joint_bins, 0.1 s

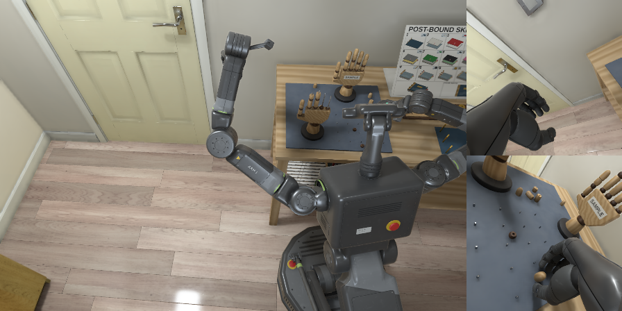R joints 125 77 -81 134 -90 70 -151, 457 -227 810, 0 0 -100, 85 53 0, 29, tips 15 25 125, 21 68 125, 4 68 125, -13 70 122, -28 72 109. L joints 149 48 -70 70 83 -109 21, 567 352 1101, 0 0 -100, -100 0 0, 29, tips 15 -25 124, 21 -69 125, 4 -69 125, -12 -70 122, -28 -72 109. Torso joints 64. Base. Camera -347 490 1917, 56 -6 -83, -16 -99 -4

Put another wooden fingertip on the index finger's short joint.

128 128 128 128 128 128 128 68 128 132 128 128 126 128 128 126 128 128 128 128 128 128 128 128 128 128 128 128 128 128 77 128 128 128 128 128 128 128 128 128 128 128 128 128 128 128 128 128 128 128
